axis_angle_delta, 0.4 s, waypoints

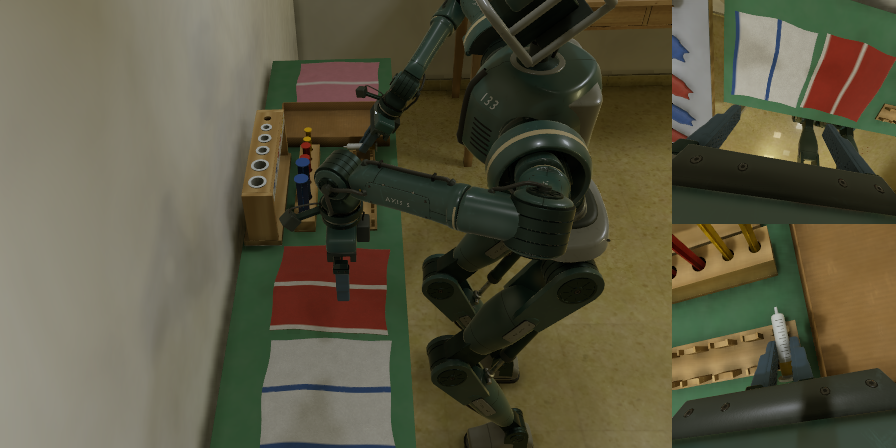R 365 -317 38, 50 2 -87, 1 -100 -1, 17. L 394 367 301, 0 0 -100, 0 -100 0, 110. Base. Camera 346 1184 1195, 5 -72 -69, -100 -3 -4

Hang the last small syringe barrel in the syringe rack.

right position: 0.0 0.0 0.5; rotation: -0.09 0.06 0.99 0.4; gripper: 1.1
base: 0.0 0.0 0.0
